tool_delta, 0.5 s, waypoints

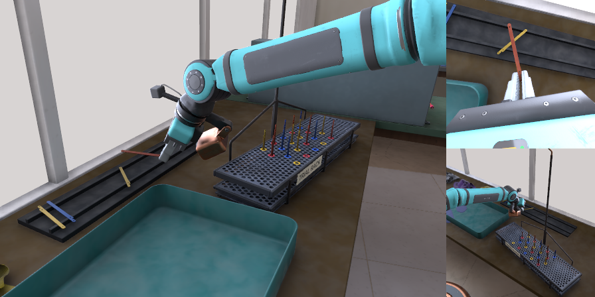R -128 346 765, -47 85 24, 9 -23 97, 7. Base. Camera 438, 1 39 92, 100 -2 0

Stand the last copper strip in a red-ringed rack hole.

R430549385475510400498 B500500500
